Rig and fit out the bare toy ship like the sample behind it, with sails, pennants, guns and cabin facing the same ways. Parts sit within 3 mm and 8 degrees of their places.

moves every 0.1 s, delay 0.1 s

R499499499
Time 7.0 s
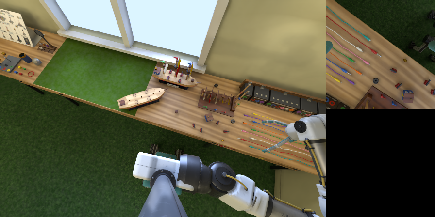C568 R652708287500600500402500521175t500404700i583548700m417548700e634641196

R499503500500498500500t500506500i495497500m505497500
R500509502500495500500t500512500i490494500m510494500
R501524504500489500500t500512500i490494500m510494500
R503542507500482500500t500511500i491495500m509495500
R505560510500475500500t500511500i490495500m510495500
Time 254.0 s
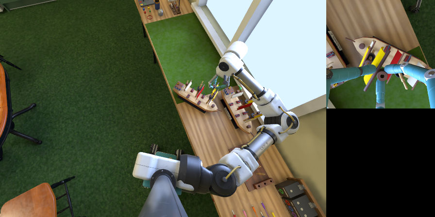C568 R577703369499600499421500562017t500485699i512507699m487507699e624656296

R482512533501496499500
R491512515
hold
R498502501502499500500
hold
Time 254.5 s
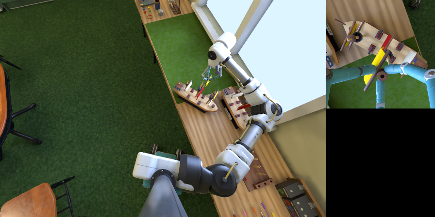C569 R571706383500600499418501557017t500485699i512507699m487507699e614657306

hold
hold
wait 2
R499498497
hold
hold
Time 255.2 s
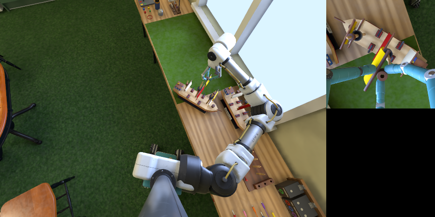C569 R571707384500600500418500557017t500485699i512507699m487507699e615657306

R498499498
R498499499499500500500
Re506470495
Re506470495
hold
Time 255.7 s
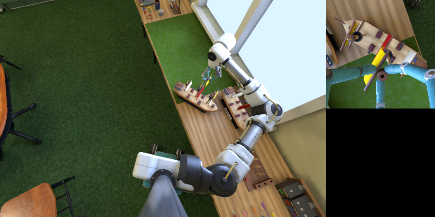C568 R571707383500600500418500557017t500485699i512507699m487507699e615657306

hold
R494504499e501497499
R489510499e501494499
R487516499e500497500
R487519499499500499500
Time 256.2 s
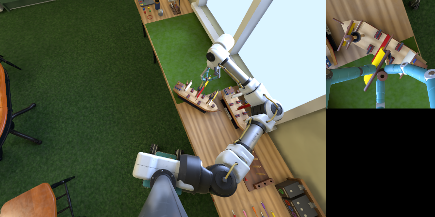C568 R569709383500600499418501557017t500485699i512507699m487507699e614657306

R491519499
R494517499
R497517499
R498518498
R499520499
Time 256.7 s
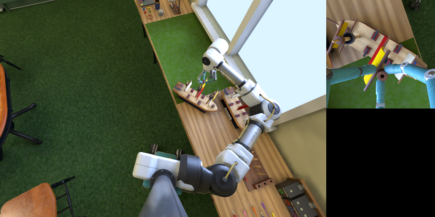C569 R567716383501600498418502556017t500485699i512507699m487507699e613658307

R499520499t500505498i494498498m504497499
R499516500
R499512499
R498507499
Rt500503499i495496498m506496498
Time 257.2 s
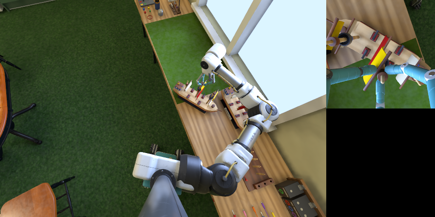C569 R567724383501600498418502557017t500486698i511508699m486508699e614662307

R498500499
hold
hold
Rt500502500i497498499m503499499
Rt500501500i500501500m500501500
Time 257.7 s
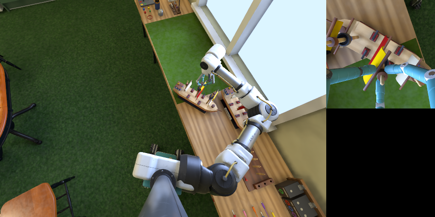C569 R566724383501600498418502557017t500485698i512508699m486507699e614663307

Rt500499500i501501500m499501500
Rt500498500i502501500m498501500
Rt500497500i502501500m498501500
Rt500497500i502501500m497501500
Rt500496500i505503500m496502500
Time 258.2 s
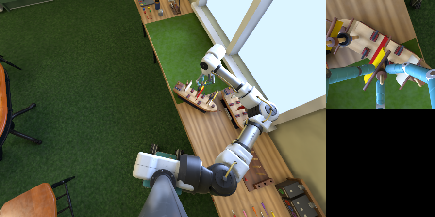C569 R566724383501600498418502557022t500482699i514509699m484509699e614663307

Rt500496500i505502500m497502500
hold
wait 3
R499494499
R499486499
R499472498
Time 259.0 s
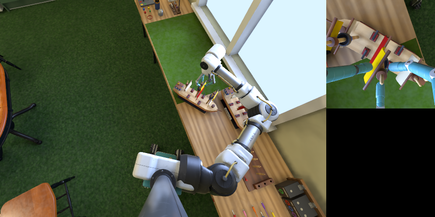C569 R566724383501600498418502557032t500478699i519511699m481511699e614663307

R500457496500501500500
R505454487500502500500e511472491
R514463472500505500500
R524482454500507500500e537480461
R532501441500509500500
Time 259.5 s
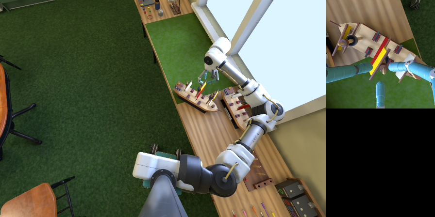C569 R568711380501600499419501558032t500478699i519511699m481511699e617655304

R536515434500510500500
R537525431500510500500
R536530432500510500500
R535533432500510500500
R534535433499510500500
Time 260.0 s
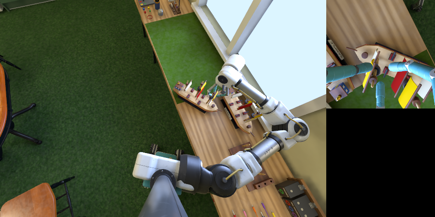C568 R582715356501600500427501568032t500478699i519511699m481511699e633655281

R534537434499510500500
R534538435499510500500
R534539435500510500500
R534539435500510500500
R534539435500510500500
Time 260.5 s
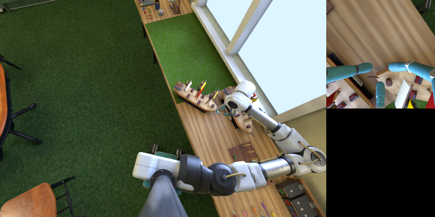C568 R596731330500600499437501578032t500478699i519511699m481511699e643658252

R534539436500509500500
R534540436500509500500
R533541436500509500500
R533542436500510500500
R533542437500510500500
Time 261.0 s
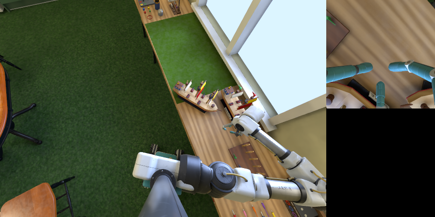C568 R609745308500600500447500585032t500478699i519511699m481511699e643654222

R533543437500510500500
R533544438500509500500
R533545438500509500500e486482465
R532547441500509499500
R529548444500508499500
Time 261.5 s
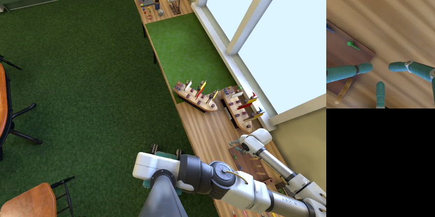C568 R624765281499600500460500592032t500478699i519511699m481511699e638645204

R524546454500507499500
R516538467
R509527481
R503515491500501500500
R500506497
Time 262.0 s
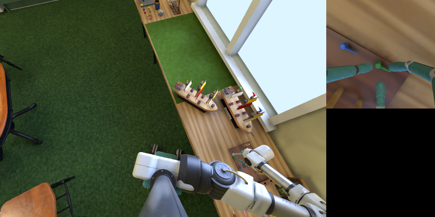C568 R633782264500600500468500595032t500478699i519511699m481511699e636643201

hold
hold
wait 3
R499499502
hold
hold
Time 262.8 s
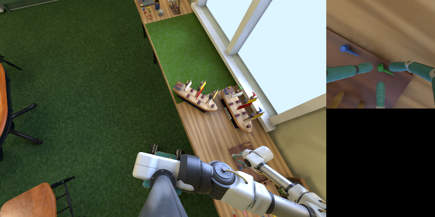C568 R634784264500600500468500595032t500478699i519511699m481511699e636643202

hold
hold
R499506499t500503500i497498500m503498500
R500514499
R500520499t500503500
R500521500t500502500i496498499m504498499
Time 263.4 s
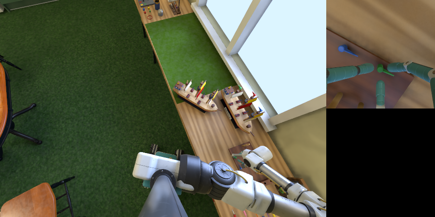C568 R634787264500600500469500595026t500480699i517510699m483509699e637644203

R498515500t500500501i499500500m501500500
Rt500502500i497498499m504498499
Rt500505499i494496499m506497499
Rt500501500i501500501m499501501
Rt500498501
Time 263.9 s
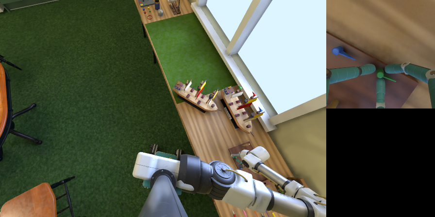C568 R634792264500600500468500595018t500483699i513508698m487507698e639647206

R499499500t500497501
Rt500502501i498499501m502499501
Rt500502501i498499501m502499501
hold
Rt500503500i497498500m503498500
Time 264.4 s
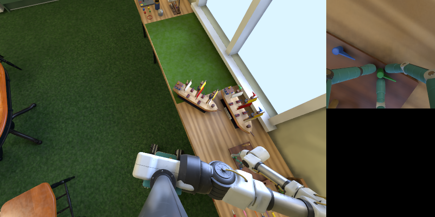C568 R634792264500600500468500595019t500484700i513508700m487508700e639647206

hold
Rt500504499i497498499m503498499
Rt500504499i496498499m503498499
Rm503498499
Rt500503500
Ri497498500m503498500
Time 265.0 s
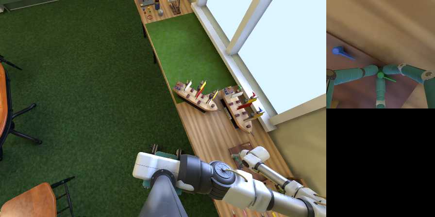C568 R634792264500600500468500595010t500489700i509505700m490506700e639647206

hold
Rt500503499i496498499
Rt500504499m504497498
Rt500505499
R499498500t500505498
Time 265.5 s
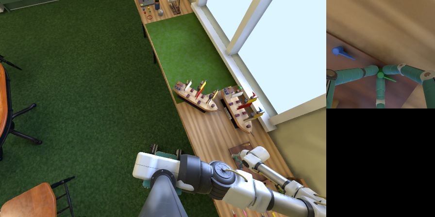C568 R634792264500600500468500595008t500489700i509505700m491505700e639647206

R499490500
R499478500
R497459504501499500500e490483477
R494441510e486479471
R489431521500497500500e487483473
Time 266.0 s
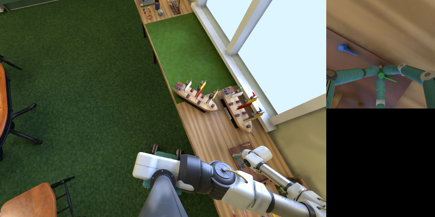C568 R634784265500600500468500595008t500490699i509506700m491505700e637645203

R484428531500496500500e491488484
R479433543500494500500e499498500
R475439552500493500500e506508513
R472447560500493500500
R470453565500492500500
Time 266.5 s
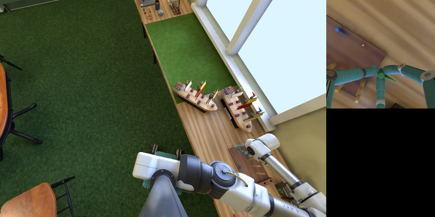C568 R628758280500600501462499592008t500490699i509506700m490505700e635641198

R470458569500492500500
R468463571500491500500
R467466572500491500500
R465468571500491500500
R463468571500491500500
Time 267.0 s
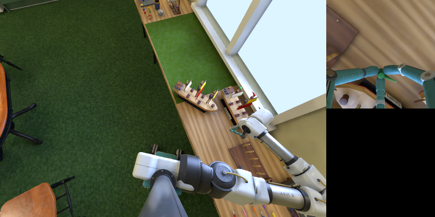C568 R616742307500600501451499587008t500490699i509506700m490505700e642651218

R461468570500491500500e503519578
R459468569500491500500
R457468567501492500500
R455468566501492500500
R454468564501491499500
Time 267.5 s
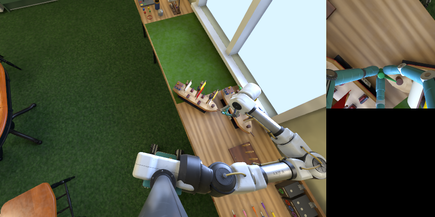C568 R600730334500600500441499581008t500490699i509506700m490505700e643660250

R452468563501491499500
R450469562501491500500
R448468561501491500500e467493571
R446469559501491500500
R444469558501491500500
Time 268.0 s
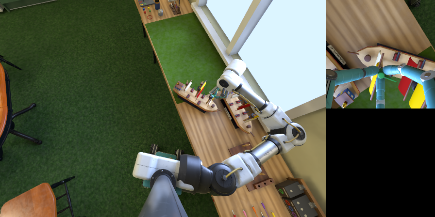C568 R582718360500600501432499573008t500490699i509506700m490505700e633661281

R443471557501491500500
R442475557501491500500
R442482558501491499500
R442496557501491499500
R444510555501491499500e441498545
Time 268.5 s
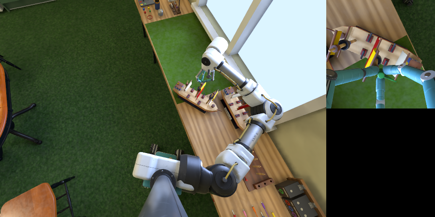C568 R560709383500600501423499564008t500490699i509506700m490505700e614656307

R453532545501493500500
R465547534501495500500
R479550519501497500500
R490541509
R496525503
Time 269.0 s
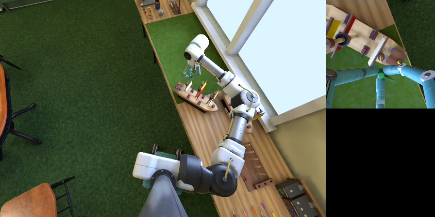C569 R545723398500600501418500557008t500490699i509506700m490505700e595660320

hold
hold
hold
hold
hold
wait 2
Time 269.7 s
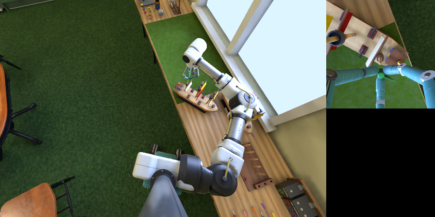C569 R545728399500600501418499557008t500490699i509506700m490505700e594664321

R498498497
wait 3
R499499499
hold
hold
R499503499500499501500
R500508498
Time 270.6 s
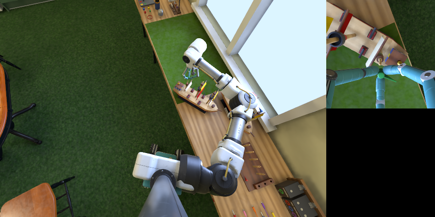C569 R544728399500600501418499557008t500490699i509506700m490505700e594664320

R501512497500498502500
R501514497500498502500
R500514498
R500513498500499501500
R499511499
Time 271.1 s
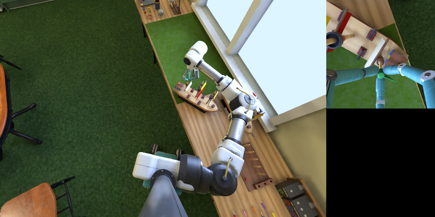C569 R545732398498600501417497555008t500490699i509506700m490505700e595666319

R499508499
R497507500
R495506501
R494504502500500501500
R495502501501500501500
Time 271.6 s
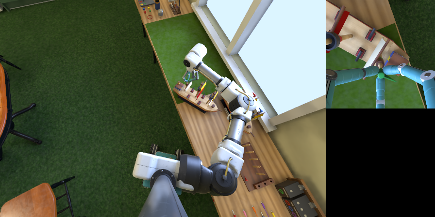C569 R545736398497600501417497555008t500490699i509506700m490505700e595668319

R497501500502500502500
R499500499503500503500
R501500498503500504500
R502499497504500505500e516502490
R503500496504500506500
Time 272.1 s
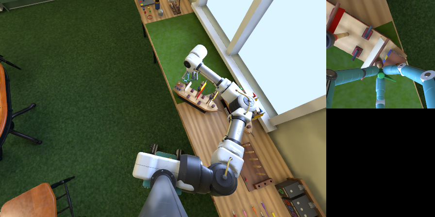C569 R544737399494600504417493555008t500490699i509506700m490505700e597670318

R502500496504500506500
R502500497
hold
hold
hold
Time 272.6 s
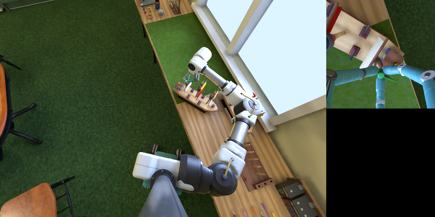C569 R544738398488599508417485554008t500490699i509506700m490505700e602671314

hold
Rt500501500i497498499m503498499
R500499498i499499500m501499500
Rt500499500i501500500m499500500
R501499498i501501500m499501500
R500499498t500498500i502501500m498501500
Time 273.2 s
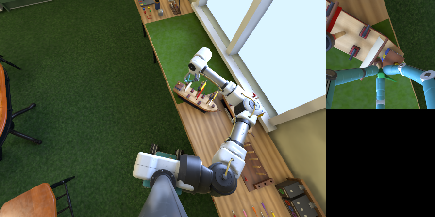C569 R545738398487599508417485554010t500489700i509506701m490506700e602671314

R500499498t500497500i502502500m498501500
Rt500494500i506503500m495503500
R500497498t500494500i506503499m495503499
R499489499i504502499
R500478499m499501499
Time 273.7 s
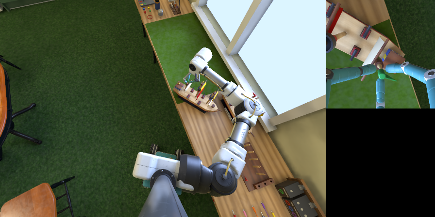C569 R545738398487599508417485554021t500483700i515509700m485508700e603671314

R501458497
R505441493500501500500
R513430483499502500500i500499500
R522431472499504499500e525468485
R534446458498505499500e537475472
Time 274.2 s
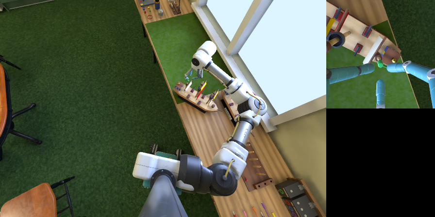C569 R547722396487599508418485555025t500482700i516510700m484509699e605664313

R543464448498507499500e545483461
R550486440497508499500
R552502438497508499500
R552516438497508499500
R551524439497508499500
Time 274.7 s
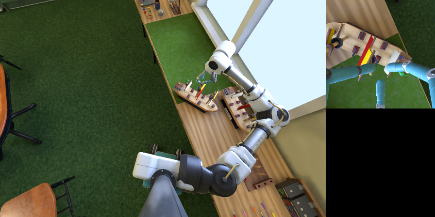C568 R564708377489599507423487563024t500482700i516509700m484509699e622658298

R549529439497508499500
R548531439498508499500
R546533438498508499500
R545533437498508498500
R544533436498508498500
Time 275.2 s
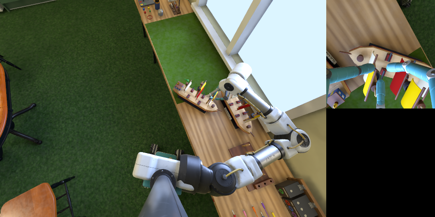C568 R584720353491599506431489571024t500482700i516509700m484509699e637662271

R543533436497508498500
R541532435498508499500
R539532434498508499500
R538532432498508499500
R537533431498508498500
